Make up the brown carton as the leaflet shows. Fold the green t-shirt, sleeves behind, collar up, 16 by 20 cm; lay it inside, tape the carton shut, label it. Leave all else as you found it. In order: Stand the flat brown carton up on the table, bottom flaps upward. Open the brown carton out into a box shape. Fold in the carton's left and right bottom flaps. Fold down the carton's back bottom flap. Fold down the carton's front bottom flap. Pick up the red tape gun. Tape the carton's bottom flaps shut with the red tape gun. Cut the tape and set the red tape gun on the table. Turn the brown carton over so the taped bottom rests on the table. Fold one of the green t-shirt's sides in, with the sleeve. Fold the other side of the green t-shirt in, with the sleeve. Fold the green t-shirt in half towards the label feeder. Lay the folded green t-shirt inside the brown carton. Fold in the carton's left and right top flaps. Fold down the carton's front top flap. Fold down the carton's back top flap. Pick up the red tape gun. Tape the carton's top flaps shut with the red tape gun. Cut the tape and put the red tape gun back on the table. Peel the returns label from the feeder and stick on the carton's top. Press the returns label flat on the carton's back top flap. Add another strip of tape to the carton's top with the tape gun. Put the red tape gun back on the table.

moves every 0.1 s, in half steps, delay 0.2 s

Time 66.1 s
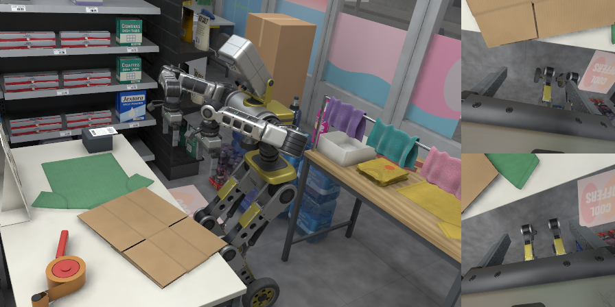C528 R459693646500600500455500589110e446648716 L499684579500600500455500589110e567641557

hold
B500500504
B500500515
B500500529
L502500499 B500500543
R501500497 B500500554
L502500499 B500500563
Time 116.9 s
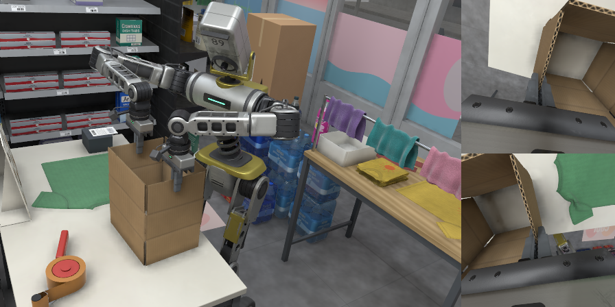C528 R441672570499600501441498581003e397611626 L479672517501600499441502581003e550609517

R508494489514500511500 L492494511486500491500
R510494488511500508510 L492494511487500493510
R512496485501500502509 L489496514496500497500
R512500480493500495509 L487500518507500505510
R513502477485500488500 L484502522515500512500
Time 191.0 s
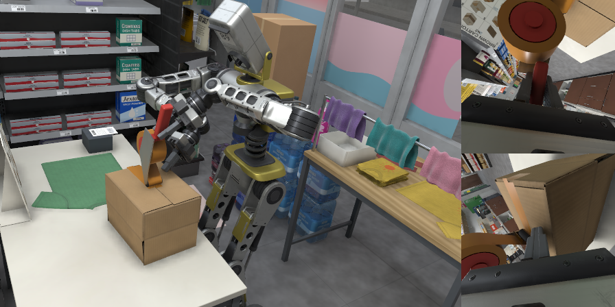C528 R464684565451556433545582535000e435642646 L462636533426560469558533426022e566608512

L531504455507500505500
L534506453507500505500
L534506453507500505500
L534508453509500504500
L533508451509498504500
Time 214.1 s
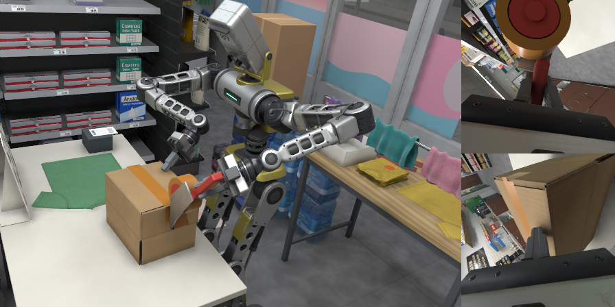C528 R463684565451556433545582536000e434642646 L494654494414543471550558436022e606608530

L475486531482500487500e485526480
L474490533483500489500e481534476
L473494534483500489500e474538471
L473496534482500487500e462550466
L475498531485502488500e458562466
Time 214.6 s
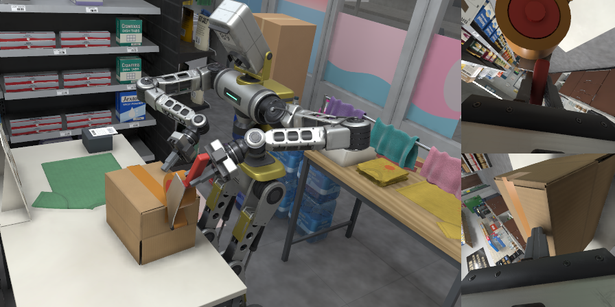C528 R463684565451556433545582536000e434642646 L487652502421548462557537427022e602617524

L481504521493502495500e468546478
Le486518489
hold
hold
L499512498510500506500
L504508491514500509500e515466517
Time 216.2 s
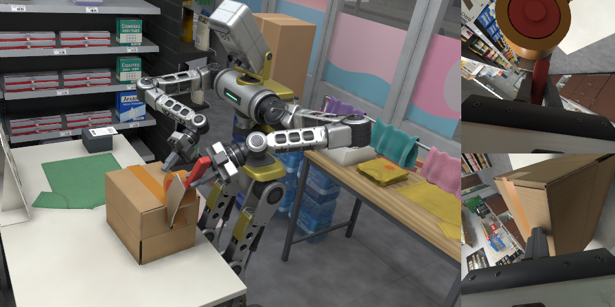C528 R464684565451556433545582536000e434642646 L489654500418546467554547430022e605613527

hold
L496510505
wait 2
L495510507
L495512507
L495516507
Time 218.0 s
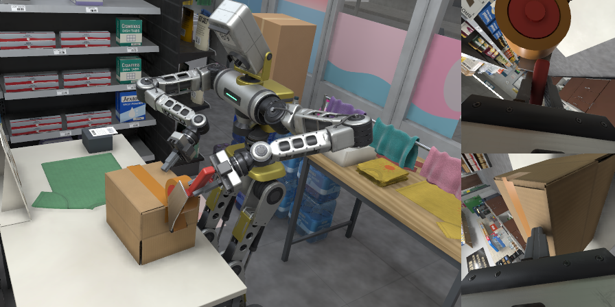C528 R464684565451556433545582536000e434642646 L492656496415544470552554433022e606611528

L521508471514498511500
L521508471514498511500
L521508471515500512500
L522514468518500513500
L522520468519500515500e491500491
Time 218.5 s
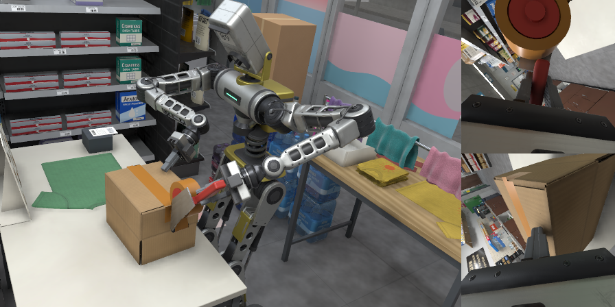C528 R464684565451556433545582536000e434642646 L498659488411538475545567442022e604604530

L523524470520498517500
L521524471523498518500
L522524468523500518500
L521522471519500515500
L514512484512500510500
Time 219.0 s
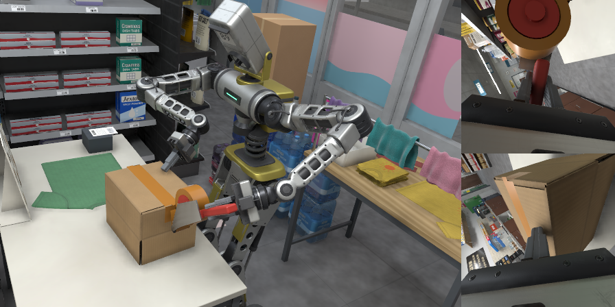C528 R464684565451556433545582536000e434642646 L505665480406529482534583456022e601606526

hold
hold
hold
L481496498498512501500
L463492499495526498500
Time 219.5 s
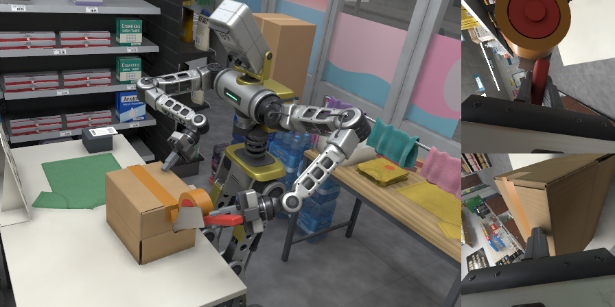C528 R464684565451556433545582536000e434642646 L507667478405526483531586460022e600608525

L459492499494530496500
L462492500494528496500e464516474
L462490500495528498500e459516474
L462488500495530498500e455516474
L465486507491528500500e455504478
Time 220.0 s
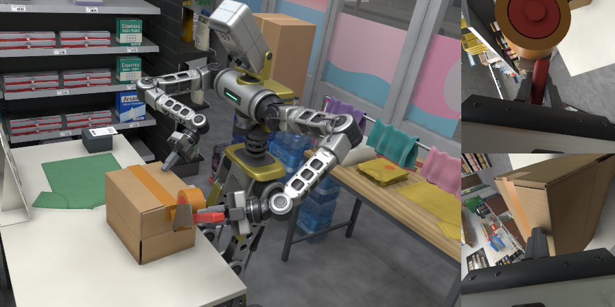C528 R464684565451556433545582536000e434642646 L497666477405530507522582447022e592612518

L468486516488528499500e452486484
L467484524487530500500e446480487
L469484523487530500500e441476490
L471484522487530500500e437476492
L471486522488530499500e437478496
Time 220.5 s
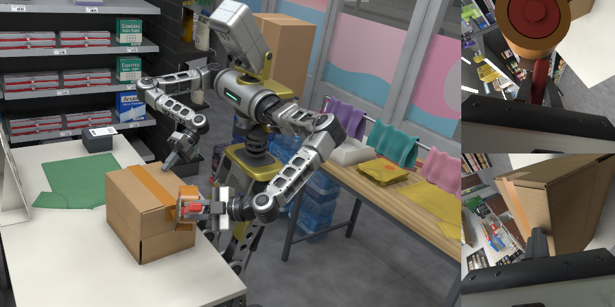C528 R464684565451556433545582536000e434642646 L488662482411535530506574433022e577608514

L476490524489528501500e443482498
L482490523490526503500e449484501
L485490523490526503500e450486503
L485492523490526503500e452490502
L486492521490526503500
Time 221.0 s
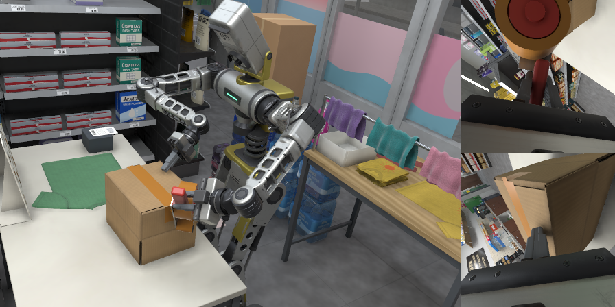C528 R464684565451556433545582536000e434642646 L482660488422539548486565425022e561603513

L486492521490526503500
L489498519494524501500
L491502518496520502500
L491504518499518503500
L492502515499516503500
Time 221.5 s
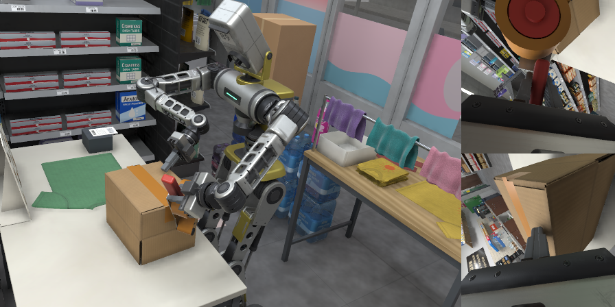C528 R464684565451556433545582536000e434642646 L478659494434543562467557425022e551604513

L496502509
L499500503502502499500
hold
hold
R502496499 L513476477502486499500
R502480499 L526454455502472499500
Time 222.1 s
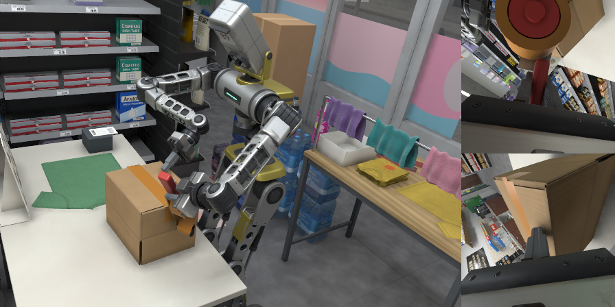C528 R464684565451556433545582536000e434642646 L477659496438543566461556427022e548605513

R502468499 L534444449502466499500e548458516
R501466502499502498510 L533448454502466499500
R495480507502510490506 L517464476500474500500
R489494510503520480500 L504482495497484499500
R488500511503524476504 L500490504496488497500
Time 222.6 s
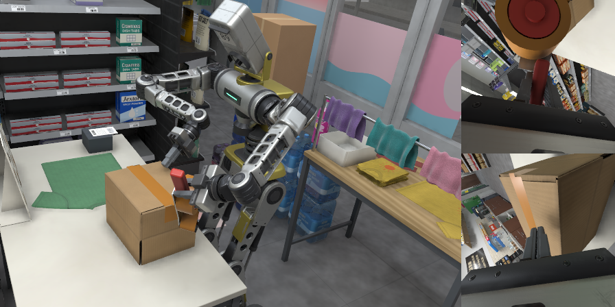C528 R464678565452558434547581536010e434639646 L484648485423543547482556419022e561596517

R489500513502524474506 L501492506497488499500
R489500514504524473500 L502492508497488499500
R489500514505524475504 L502490508497486499500
R490500512503524476500 L500490509497486499500
R490500512503524476500 L502490508497488499500
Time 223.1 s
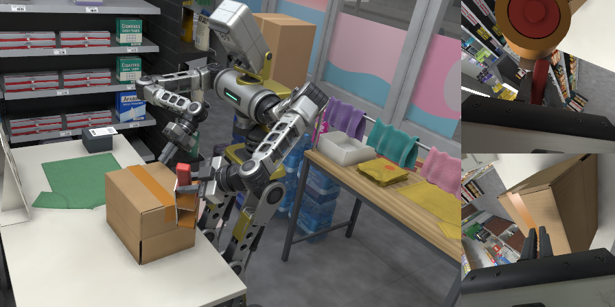C528 R461677568454571447572565525010e434642647 L484646486418546535493552415022e567589521

R490500512503524476500 L503490505497488499500
R491500514503524476504 L503490505497488499500
R491500514503524476500 L501490506497488499500
R491498514503524476500 L501492506497486499500
R492498511503524476500 L502492508496486497500
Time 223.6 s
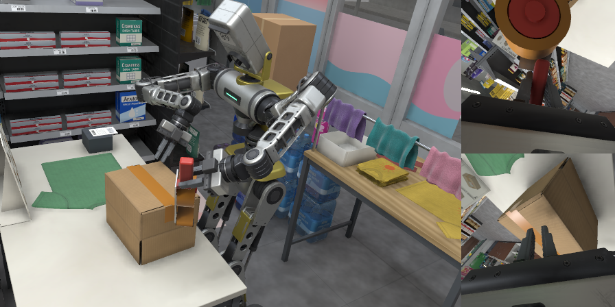C528 R458677572462583460589545509014e434645648 L485644488415548522504548412022e571583526

R492500511503524476504 L502490508496488497500
R493500513502524474500 L501488506497488499500
R493498513504524473500e495498512 L503490505497486499500
R493498513505524475500e494492510 L504490507497486499500
R492496511503524476505 L504490507497488499500
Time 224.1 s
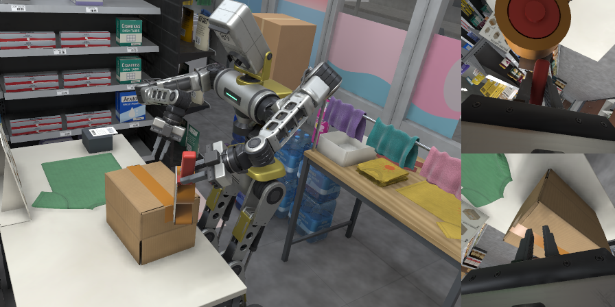C528 R456677575475592470597522488018e433646650 L485642489414550508517544412022e575578532

R492498511503524476500e495496512 L501492506497488499500
R492498511503524476500e492486515 L501492506496486500500
R494496510503522476500e494492514 L504490507496486500500
R495496512503522476504 L504490507497488499500
R495498512503524476500 L503490505497488499500
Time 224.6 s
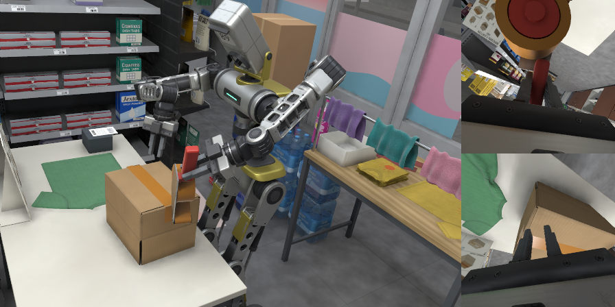C528 R454676578492597478594500466023e432645654 L485640491414551494529539413022e578575537

R494498510503524476500 L501490506497488499500
R494496510505524475500 L502490508496488500500
R494496510505524475505 L504490507496486502500
R494496510503524476500 L504490507498486501500
R494496510503524476500 L504490507497488499500
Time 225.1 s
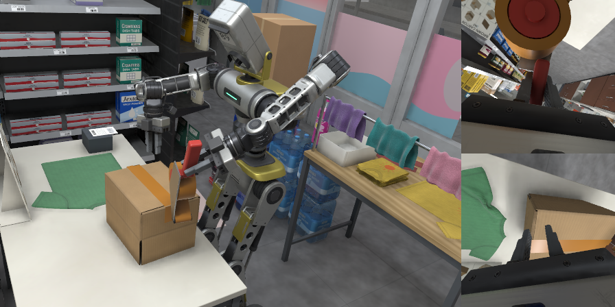C528 R452675580511598482582481446032e431647657 L486638492416551481540535415022e582573541

R493494508502524474500 L504490507496488500500
R493494508502524474504 L504490507496486500500
R495494507503524476500 L504490507497486499500
R493496508503524476500 L504490507497488499500
R491496509503524476500 L501488506496488500500
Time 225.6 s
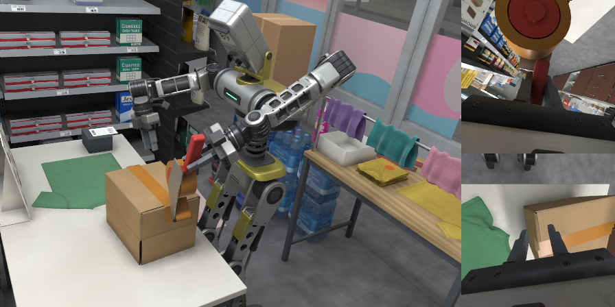C528 R450674583530593480560465428036e431650661 L487635494420551468551531420022e586573544

R493494508503522476504 L502492504497486499500
R493498504504522473500 L495496489504486498500
R490502498504522473500 L486500473509488495500
R489504497502518479500 L484500472509490495500e448476509
R493502499501512484500 L488498481507494496500e475496495
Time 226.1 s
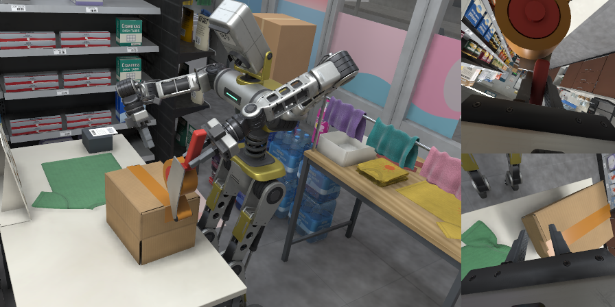C528 R448673584547585475533457416040e431654665 L486634493426553458562529427022e582570545

R497502499501510488500 L493498486507496496500e495512482
R497502499501510488500 L491500487507494496500e505522470
R492502497502512486503 L489502483508492498500e509530461
R489502497502516479500 L486500473510490497500e504536455
R489504497502520474500 L482500469512488494500e495540451
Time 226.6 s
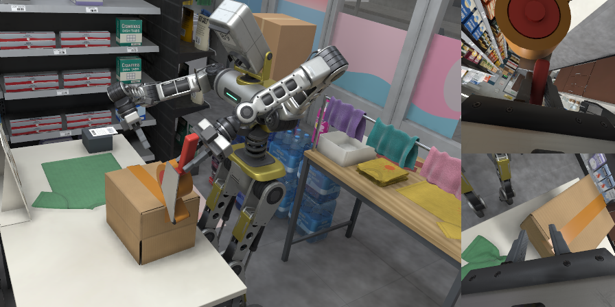C528 R446674584556578470516455412041e432656666 L483635487432559457568530433022e579573540

R488506495501522472500 L480500465514488493500e485538454
R487504496501524472503 L480500465513488495500e476528463
R487502496503524471500 L483500466513486495500e467518474
R487502496503522471500 L481500467512486494500e459510481
R484504495503522471500 L481500467512488494500
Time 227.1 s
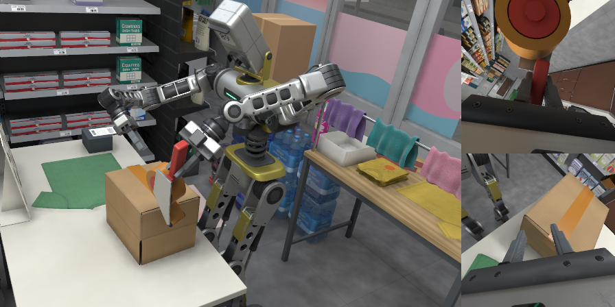C528 R443675582566563459486457411046e434661669 L478635478441568457577532445022e574581529

R484504495501522472504 L481500467512488494500
R487502496501522472500 L481500467512488494500
R487502496503522471500 L481500467512488494500
R484502495504522473500 L481500467512486494500e451520483
R484504495502522474503 L481500467512486494500e449524484
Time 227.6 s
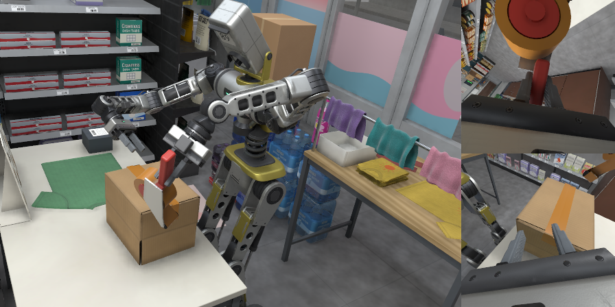C528 R438676581571545446457467416050e436666671 L473636468452577459585532458022e561584525

R482502496501524472500 L481500467512486494500e445526485
R482504496503524471500 L481498467512488494500e440526488
R482504496503522471500 L483498466512488494500e433526492
R482504496501522472503 L483500466512486494500e427532497
R482504496501522472500 L478496466511486495500e419546499
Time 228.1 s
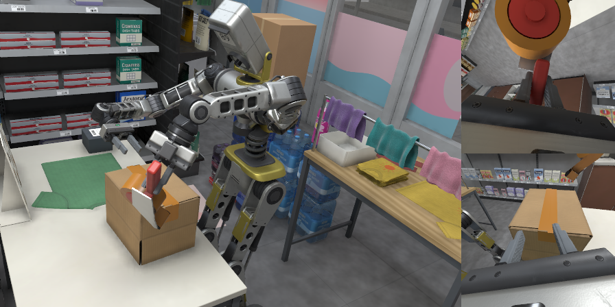C528 R434677579567529432433485427053e439671675 L468637459463586464592529473022e545591521

R487502496502518477500 L482496473509490495500e429554498
R492500497 L495498487506494499500
L504498494
R503498501
R501500502500500500500
